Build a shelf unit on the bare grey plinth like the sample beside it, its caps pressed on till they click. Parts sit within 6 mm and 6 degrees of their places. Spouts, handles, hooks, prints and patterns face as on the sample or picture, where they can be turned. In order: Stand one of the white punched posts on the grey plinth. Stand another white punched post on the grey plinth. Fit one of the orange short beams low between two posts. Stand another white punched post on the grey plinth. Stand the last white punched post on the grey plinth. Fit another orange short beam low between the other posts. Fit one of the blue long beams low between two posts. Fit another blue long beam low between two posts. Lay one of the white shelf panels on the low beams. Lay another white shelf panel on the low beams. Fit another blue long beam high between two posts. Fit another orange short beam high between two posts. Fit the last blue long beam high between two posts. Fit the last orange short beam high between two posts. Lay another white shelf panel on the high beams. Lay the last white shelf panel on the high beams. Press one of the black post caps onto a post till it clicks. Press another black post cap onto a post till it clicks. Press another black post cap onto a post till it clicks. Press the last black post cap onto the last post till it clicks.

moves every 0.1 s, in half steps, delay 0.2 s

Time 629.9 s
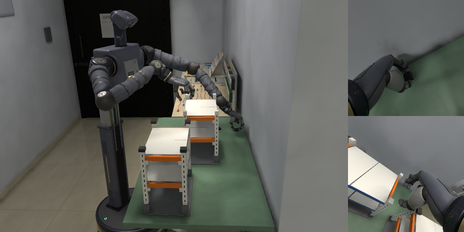C521 R507629646522598500597478494040t515519625i524574625m506574625r490540566l479539560e412617603 L593714735498600501400498497022t515472624i524435625m506434625r490458556l478458551e526619786

L482426452502534512500e509452507
L480424451502534512500e509456503
L481420444502536510500
L479418443501536508500
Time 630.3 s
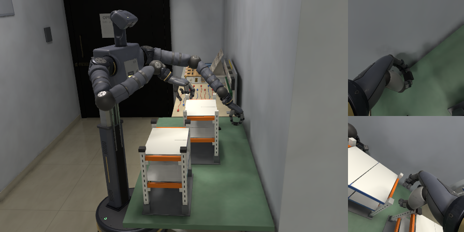C521 R507629646522598500597478494040t515519625i524574625m506574625r490540566l479539560e412617603 L589698726491600505403491522022t515472624i524435625m506434625r490458556l478458551e528608788

L476418441501534508500
L476422439501536508500
L474426439501536506500
L472430440499536506500e503470479
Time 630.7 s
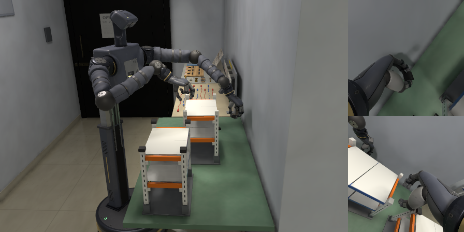C521 R507629646522598500597478494040t515519625i524574625m506574625r490540566l479539560e412617603 L584681714487599509413485547022t515472624i524435625m506434625r490458556l478458551e529601786

L470432440499536506500
L470436440499536504500
L468440438498536502500
L464442437496536503500
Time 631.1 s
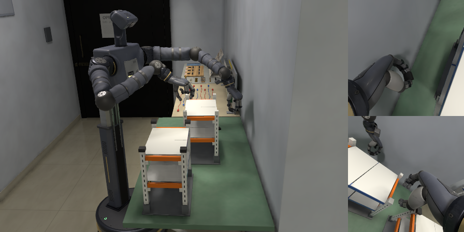C521 R507629646522598500597478494040t515519625i524574625m506574625r490540566l479539560e412617603 L577664699486598512432482571022t515472624i524435625m506434625r490458556l478458551e530596780

L461446433496536503500
L461448433496536503500e497486458
L461450431494536501500e498484452
L460454427492536499500
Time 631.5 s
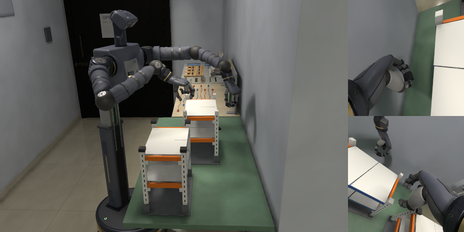C521 R507629646522598500597478494040t515519625i524574625m506574625r490540566l479539560e412617603 L570653687488598513451482585022t515472624i524435625m506434625r490458556l478458551e530593772

L457462424491534497500
L455468422491534497500
L455474420489534496500
L457480420489532496500e486500437
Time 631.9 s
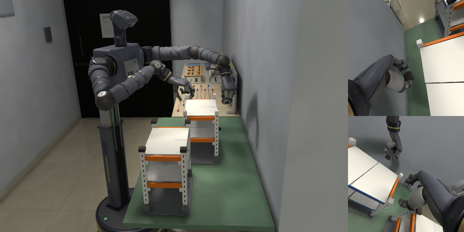C521 R507629646522598500597478494040t515519625i524574625m506574625r490540566l479539560e412617603 L561644671492599511475488596022t515472624i524435625m506434625r490458556l478458551e528592760

L459484423487530494500
L464486429487530492500
L470496442489522494500
L479504457493510497500
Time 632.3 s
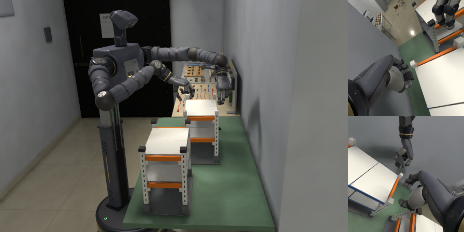C521 R507629646522598500597478494040t515519625i524574625m506574625r490540566l479539560e412617603 L552640654498600503499497600022t515472624i524435625m506434625r490458556l478458551e525593748

L488510474
L494512487
L499510496t503481494m499509496r500499500
hold
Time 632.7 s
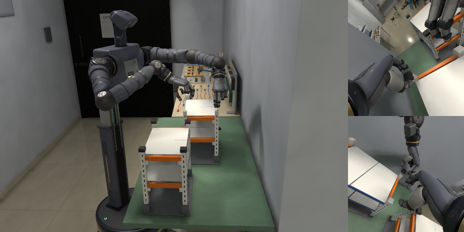C521 R507629646522598500597478494040t515519625i524574625m506574625r490540566l479539560e412617603 L548641645500600500507500600022t515472624i524435625m506434625r490458556l478458551e523595742

hold
hold
L500502500
L502506500500498500500
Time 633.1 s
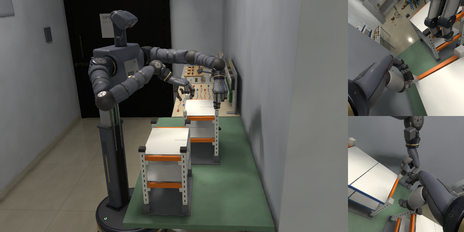C521 R507629646522598500597478494040t515519625i524574625m506574625r490540566l479539560e412617603 L548642645500600499506501600022t516472624i524435625m506435625r490457556l478458551e523595742

L502512500500496500500
L502514500500496500500
L500516500
L500514500
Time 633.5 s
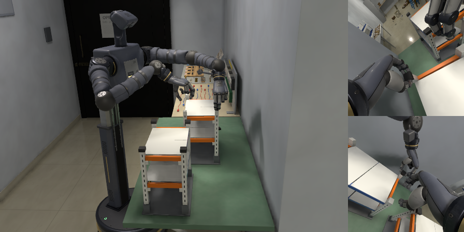C521 R507629646522598500597478494040t515519625i524574625m506574625r490540566l479539560e412617603 L549644645500600499504500600022t516472624i524435625m506435625r490457556l478458551e523596742

L500512500
L500508500
hold
L500502500
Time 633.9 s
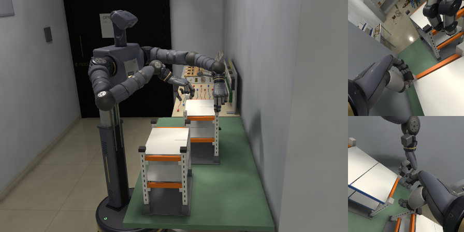C521 R507629646522598500597478494040t515519625i524574625m506574625r490540566l479539560e412617603 L549647645500600500504500600022t516472624i524435625m506435625r490457556l478458551e522598742

hold
Lt501481494m500508497
Lt501476492i498513496m500511496l501501500
L500502500t504461481i497521492m499518491r500500501l501501501
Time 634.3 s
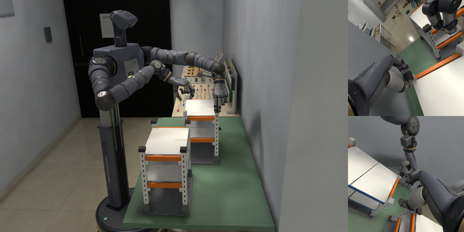C521 R507629646522598500597478494040t515519625i524574625m506574625r490540566l479539560e412617603 L549647645500600500504500600022t516472624i524435625m506435625r490457556l478458551e522598742

L500504500t506451472i496526489m499524488
L500506500t507452471i496526488r499500500
L500506500t507451471i495527488m501525487l500500499
L500510500
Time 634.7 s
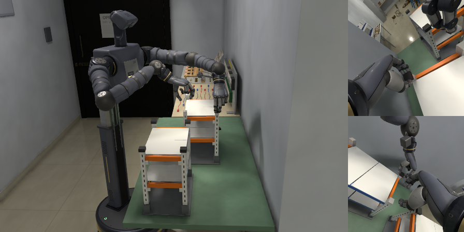C521 R507629646522598500597478494040t515519625i524574625m506574625r490540566l479539560e412617603 L549647644500600499504501600020t516471624i524436625m501436624r490457557l479459552e522598742

L500516500
L500522502502500500500
L502528502t505452471m499523488r500500499
L502532502
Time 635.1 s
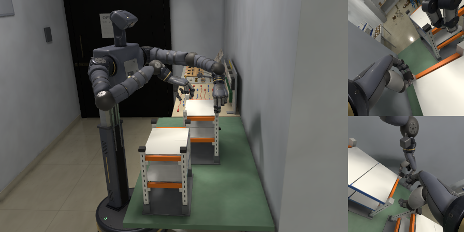C521 R507629647522598500597478494040t515519625i524574625m506574625r490540566l479539560e412617603 L548648644501600499504501600020t516471624i524436625m506436624r489457556l478459551e522599742

L502536502e500506498
L502536502e500508498
Lt507451471m498524488
hold
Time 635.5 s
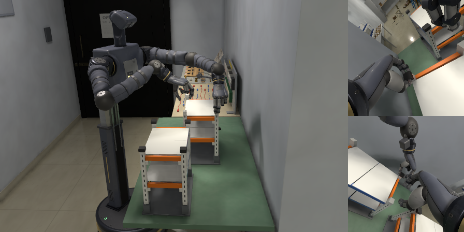C521 R506629647522598500597478494040t515519625i524574625m506574625r490540566l479539560e412617603 L548648644501600498504502600020t516470624i525436625m507435624r490457556l478459551e522598742

hold
L502524502
L504512501
L504506499
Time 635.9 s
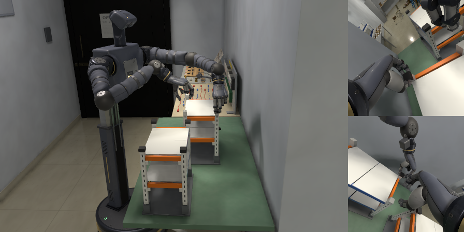C521 R506629647522598500597478494040t515519625i524574625m506574625r490540566l479539560e412617603 L548648645501600499504501600020t515471624i524436625m502436624r490457556l478459551e522598742

L502500500
L500496502
L500494502
hold
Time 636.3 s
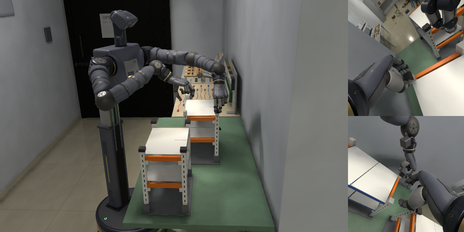C521 R507629646522598500597478494040t515519625i524574625m506574625r490540566l479539560e412617603 L549648645500600500504500600020t515471624i524436625m502436624r490457556l478459551e522598742

hold
L500498500t503472490i498514496m502513495
L500500500t500499500i500501500m500501500
Lt500501500i500499500m499499500
Lt500502500i500497500m499497500
Lt500502499i500496499m499497499
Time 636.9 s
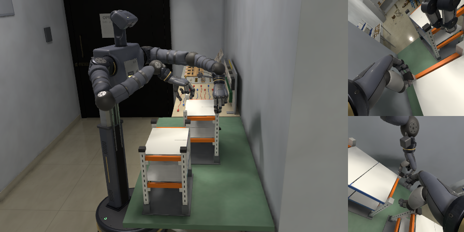C521 R507629646522598500597478494040t515519625i524574625m506574625r490540566l479539560e412617603 L549647644500600500504500600023t515473624i524435625m503435625r490457556l478459551e522598742

Lt500508499i500492500m500492500r500501502l500501501
Lt500508500m502492501r501503503l501502505
Lt500505501m503496501r500502506l500501504
Lm503499500r500501504l500501503
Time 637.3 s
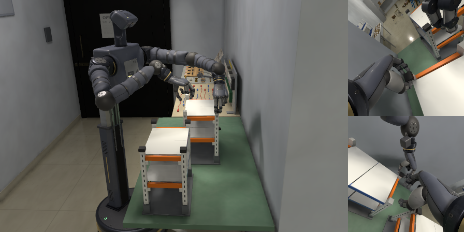C521 R507629646522598500597478494040t515519625i524574625m506574625r490540566l479539560e412617603 L549648644500600500504500600035t515478624i524428625m502428625r490458557l478459551e522598742

Lm502500500r500500503l501501504
R498500500 Lt500499500r500500502
R492504499500500502500 L498498500m501500500r500500502l501500503
R482510499501502504500 L498494500r500500502
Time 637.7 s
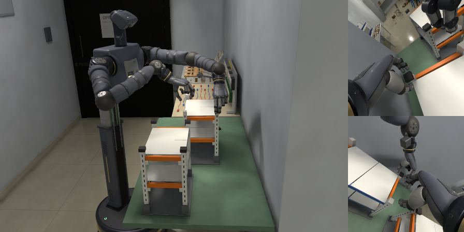C521 R507629646522598500597478494040t515519625i524574625m506574625r490540566l479539560e412617603 L549648645500600500504500600041t515482625i524426625m505426625r490460562l479461557e522598742

R465520497501502506500 L496486501r500500502l500500501
R449530498499502508500 L494478501r500500502l500500501
R434546494499502508500 L490470502
R426558494501504508500 L491466506500498500500
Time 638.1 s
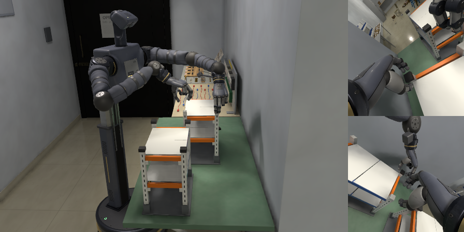C521 R502632646519598500598482492040t515519625i524574625m506574625r490540566l479539560e406617602 L548646644500600500504500600040t515481625i524426625m506426625r490460565l479461559e523597742

R428570493501504508500 L499470520
R436578494501502508500 L512478539498496502500e517482540
R444584495499502508500 L528486560
R451586496499502506500 L539492577499494504500
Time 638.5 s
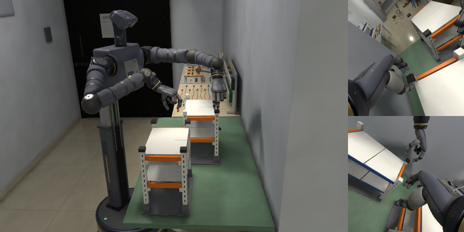C521 R485648644512599500599488490040t515519625i524574625m506574625r490540566l479539560e390620601 L548639648500600499502501600040t515481625i524426625m506426625r490460566l479461560e525593748

R455590497501502506500 L544494584499494504500
R455592495501502506500 L544496584499494504500
R456592493499502506500e457506509 L536494571
R458592493e463506510 L527496556500496502500
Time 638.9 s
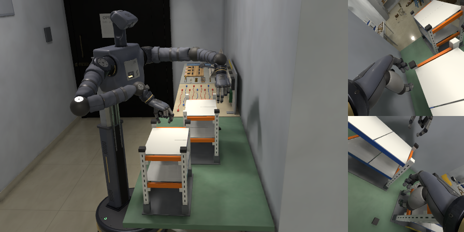C521 R474668643508600500599492488040t515519625i524574625m506574625r490540566l479539560e377623603 L557637666498600498498502600040t515481625i524426625m506426625r490460566l479461560e529594763

R463594494501502504500e469510511 L520498537500496502500
R463596496501502504500 L512500522
R465596496501502504500 L506500511
R465596496501500504500
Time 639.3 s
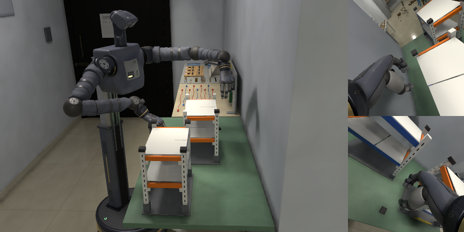C521 R467685642505600500599495487040t515519625i524574625m506574625r490540566l479539560e370625605 L561636674497600498496502600040t515481625i524426625m506426625r490460566l479461560e530594771

R467594495501500504500
R471590497499502504500 L500498498
R482574499499502504500
R492556499
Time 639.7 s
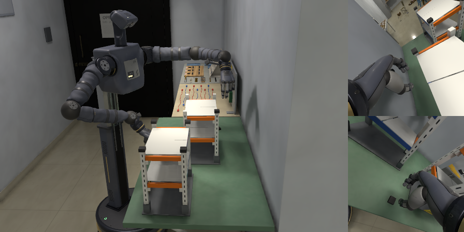C521 R459706641502600500599498487040t515519625i524574625m506574625r490540566l479539560e367631609 L562637675497600498496502600040t515481625i524426625m506426625r490460566l479461560e530594771

R498534498
R500520500
hold
hold
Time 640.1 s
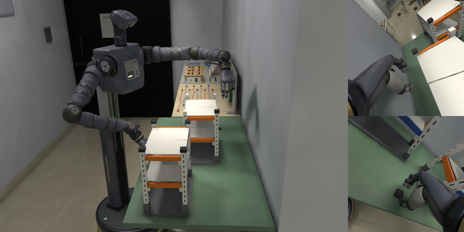C521 R457718641500600500599500486040t515519625i524574625m506574625r490540566l479539560e367635611 L562637675497600498496502600040t515481625i524426625m506426625r490460566l479461560e530594771

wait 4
R500498500
hold
hold
hold
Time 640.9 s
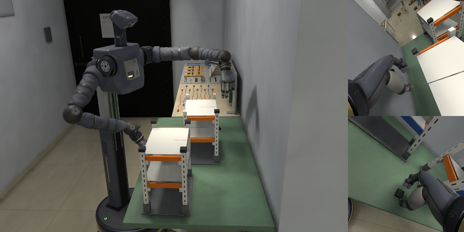C521 R457718641500600500599500486040t515519625i524574625m506574625r490540566l479539560e368635611 L562637675497600498496502600040t515481625i524426625m506426625r490460566l479461560e530594771

R502510500
R502520500
R502528502
R500530500500502500500
R500522500
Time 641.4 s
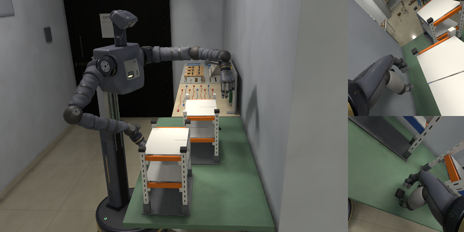C521 R458721641500600500599500486040t515519625i524574625m506574625r490540566l479539560e368637612 L562637675497600498496502600040t515481625i524426625m506426625r490460566l479461560e530594771

R500514500
R500506500
hold
hold
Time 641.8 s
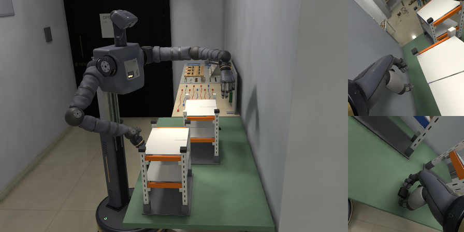C521 R458725641500600500599500485040t515519625i524574625m506574625r490540566l479539560e369639614 L562637675497600498496502600040t515481625i524426625m506426625r490460566l479461560e530594771

Rt500509500i500492500m500492500
Rt500512500i500488500m500489500
Rt500502500i500498500m500498500
Rt500506498i500498499m500498499r500500499l500500499
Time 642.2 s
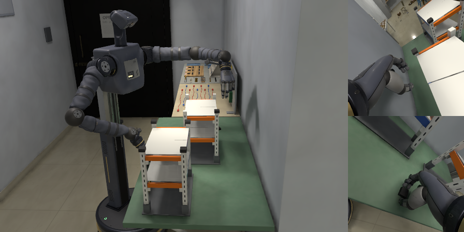C521 R458725641500600500599500485026t515526625i524567625m506568625r490540566l479539560e369639614 L562637675497600498496502600040t515481625i524426625m506426625r490460566l479461560e530594771

Rt501514496i499495498m500495498r500500497l500500497
Rt502521494i499489498m499490497
Ri499490498m499490497r500500497l501500497
Rt501518495r500500497
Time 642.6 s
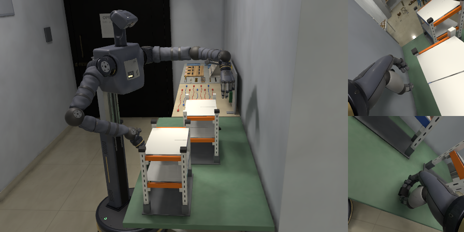C521 R458725641500600500599500485022t515530624i524566625m506567625r490540563l479539557e369639614 L562637675497600498496502600040t515481625i524426625m506426625r490460566l479461560e530594771

Rl501500498
Rr500500497l500500498
Rl500500498
Rr499500497l500500498
R500496500
R500490500r500501498l500501498
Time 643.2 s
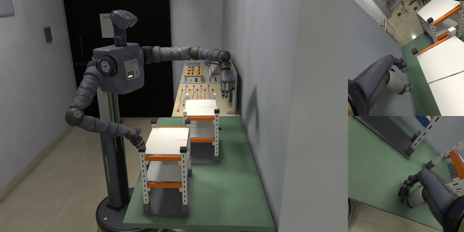C521 R458725641500600500599500485022t515529624i524566625m506566625r491540559l479540554e369639614 L562637675497600498496502600040t515481625i524426625m506426625r490460566l479461560e530594771

R500484500e502486489
R502474502
R507460503498504500500r499501499l500501499
R515442504498506500500
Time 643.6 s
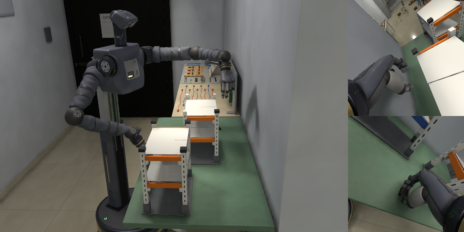C521 R458722641500600500599500485022t515529624i524566625m506566625r491541557l479541552e369637612 L562637675497600498496502600040t515481625i524426625m506426625r490460566l479461560e530594771

R523422506498506500500
R529408505498504500500r500502499
R532402507498504500500
R532400507498504500500
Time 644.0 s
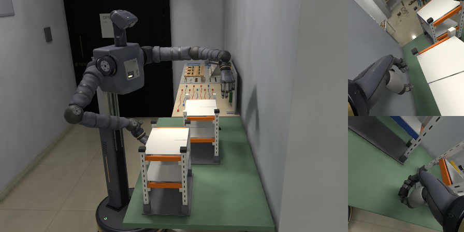C521 R462708642500600498598499481022t515529624i524566625m506566625r490541556l478541551e371633609 L562636675497600498496502600040t515481625i524426625m506426625r490460566l479461560e530594771

R532400509
R533400507498502500500e540482483
R533402507498502500500e546484484
R535402506e551486488
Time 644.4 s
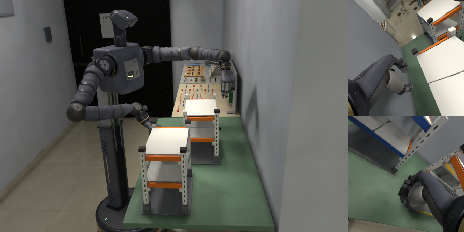C521 R470683643500600497598499479022t515529624i524566625m506566625r490543556l478541551e377630606 L562636675497600498496502600040t515481625i524426625m506426625r490460566l479461560e530594771

R537402506500502500500e557488489
R539402506e563484490
R541404506
R545406505500498500500
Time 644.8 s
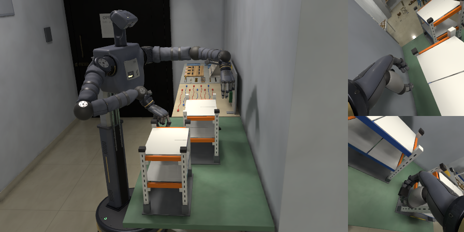C521 R477662645500600496597499478022t515529624i524566625m506566625r490543556l478541551e389627603 L562637675497600498496502600040t515481625i524426625m506426625r490460566l479461560e530594771

R552408506500496500500
R560418507502492502500
R568434509504488501500
R573458511504484501500
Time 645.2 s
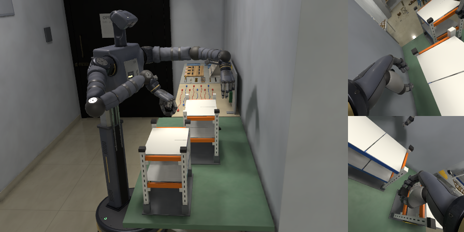C521 R487645646500600496598499480022t515529624i524566625m506566625r490543556l478541551e406622603 L562636675497600498496502600040t515481625i524426625m506426625r490460566l479461560e530594771

R574484508504482501500
R561506504504486501500
R540520500
R520524499502498498500
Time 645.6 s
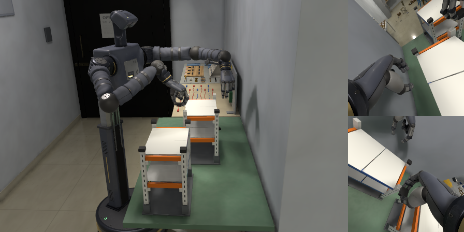C521 R502637648499600500600501492022t515529624i524566625m506566625r490543556l478541551e419620607 L562637675497600498496502600040t515481625i524426625m506426625r490460566l479461560e530594771

R508518499
R502510498
hold
hold
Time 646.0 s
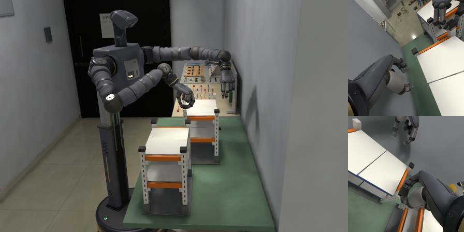C521 R507642647499600501600501493022t515529624i524566625m506566625r490543556l478541551e419622608 L562636675497600498496502600040t515481625i524426625m506426625r490460566l479461560e530594771

Ri498490497m500491497
hold
hold
hold
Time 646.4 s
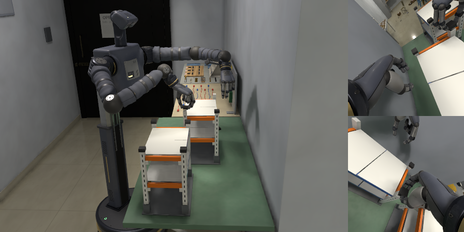C521 R507642647499600501600501493022t515529624i523566625m506566625r490543556l478541551e419622608 L562637675497600498496502600040t515481625i524426625m506426625r490460566l479461560e530594771

R498500500
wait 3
R498502502498498500500
R496506503498496500500
R494510503500494498500
R494514503500494498500
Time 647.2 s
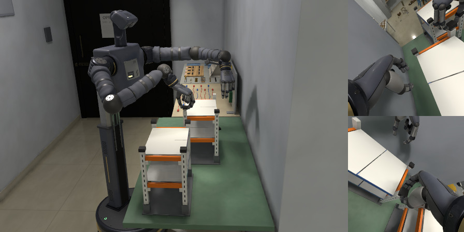C521 R506642648499600500600501495022t515529624i523566625m506566625r490543556l478541551e419623608 L562637675497600498496502600040t515481625i524426625m506426625r490460566l479461560e530594771

R496514503
R498514500500498500500
R500512500
R500512500
